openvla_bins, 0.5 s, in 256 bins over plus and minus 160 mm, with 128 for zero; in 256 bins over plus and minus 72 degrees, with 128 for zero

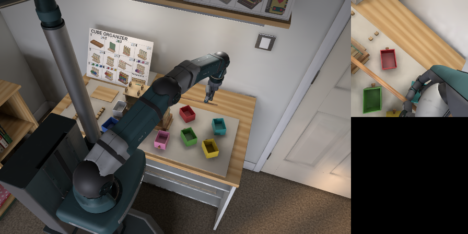R 146 -61 1214, -28 94 20, 27 -12 95, 0, tips 18 36 106, 20 53 108, 7 45 63. Base. Camera 1108, 3 -65 -76

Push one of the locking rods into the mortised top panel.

123 126 130 128 127 127 0 128 128 128 128 128 128 128 128 128 128 128 128
